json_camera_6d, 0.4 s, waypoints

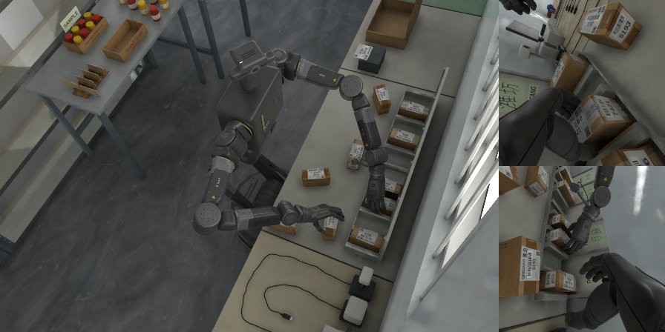R 322 231 1796, 57 66 49, 74 -67 6, 69, tips 15 5 124, 21 89 125, 4 89 125, -12 90 121, -27 91 109. L 554 158 1946, 48 59 65, 45 -80 40, 57, tips 15 -8 125, 21 -80 126, 4 -79 126, -12 -80 121, -27 -76 109. Base. Camera 1888, -12 -50 -86
{"right": {"position": [0.322, 0.231, 1.796], "rotation": [-0.366, -0.327, 0.871, 0.738, -0.672, 0.058], "gripper": 0.069, "thumb": [0.015, 0.005, 0.124], "index": [0.021, 0.089, 0.125], "middle": [0.004, 0.089, 0.125], "ring": [-0.012, 0.090, 0.121], "little": [-0.027, 0.091, 0.109]}, "left": {"position": [0.554, 0.158, 1.946], "rotation": [-0.756, -0.102, 0.646, 0.450, -0.799, 0.400], "gripper": 0.057, "thumb": [0.015, -0.008, 0.125], "index": [0.021, -0.080, 0.126], "middle": [0.004, -0.079, 0.126], "ring": [-0.012, -0.080, 0.121], "little": [-0.027, -0.076, 0.109]}, "base": [0.000, 0.000, 0.000]}

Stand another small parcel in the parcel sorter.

{"right": {"position": [0.322, 0.231, 1.796], "rotation": [-0.367, -0.326, 0.871, 0.739, -0.672, 0.059], "gripper": 0.069, "thumb": [0.015, 0.004, 0.124], "index": [0.021, 0.089, 0.125], "middle": [0.004, 0.088, 0.125], "ring": [-0.012, 0.090, 0.121], "little": [-0.028, 0.091, 0.109]}, "left": {"position": [0.553, 0.154, 1.941], "rotation": [-0.756, -0.103, 0.646, 0.450, -0.799, 0.399], "gripper": 0.067, "thumb": [0.015, -0.006, 0.125], "index": [0.021, -0.087, 0.126], "middle": [0.004, -0.088, 0.126], "ring": [-0.012, -0.088, 0.121], "little": [-0.027, -0.089, 0.109]}, "base": [0.000, 0.000, 0.000]}
